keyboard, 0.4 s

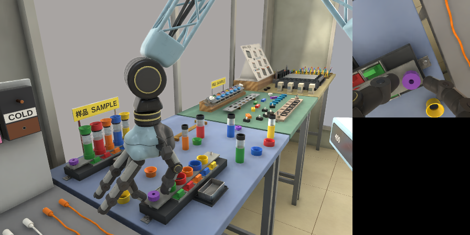R -71 356 529, 0 100 0, -90 0 -43, 36, tips 0 -31 176, 30 124 158, 0 28 178, -30 124 157. Base. Camera 426, -1 31 95, 100 4 0

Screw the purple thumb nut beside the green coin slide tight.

> a1 w1 q43 x1 index 0 0 -1
